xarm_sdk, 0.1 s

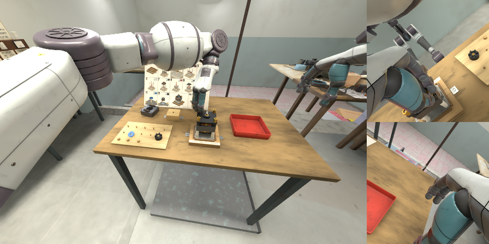R 727 -448 219, -1 0 -100, 100 -5 -1, 90, tips 22 3 153, 34 113 155, 9 113 154. L 734 -29 139, -1 -1 -100, 98 -20 0, 0, tips 21 -48 153, 34 -67 154, 9 -68 154. Base. Head 4 38. Camera 265 7 418, 79 6 -61, 7 -100 0
right.set_servo_cartesian([726.8, -448.3, 219.2, -179.4, 0.2, 87.0])
right.set_gripper_position(641)
right.move_thumb(21.6, 2.9, 153.3)
right.move_index(33.9, 113.2, 154.7)
right.move_middle(9.4, 112.9, 154.3)
left.set_servo_cartesian([734.4, -29.0, 139.5, -179.9, 0.9, 78.2])
left.set_gripper_position(0)
left.move_thumb(21.0, -48.2, 153.0)
left.move_index(33.8, -66.7, 154.4)
left.move_middle(8.8, -67.7, 153.7)
base.move(0.0, 0.0, 0.0)
head.move(4.3, 37.9)

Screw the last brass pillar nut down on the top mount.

right.set_servo_cartesian([726.6, -449.0, 219.4, -179.5, 0.1, 87.0])
right.set_gripper_position(644)
right.move_thumb(21.6, 2.5, 153.2)
right.move_index(33.8, 113.5, 154.7)
right.move_middle(9.4, 113.1, 154.3)
left.set_servo_cartesian([733.7, -30.7, 139.5, -179.9, -0.3, 57.7])
left.set_gripper_position(2)
left.move_thumb(22.0, -54.2, 151.0)
left.move_index(32.8, -63.7, 153.4)
left.move_middle(8.7, -64.8, 152.6)
base.move(-0.1, 0.0, 0.0)
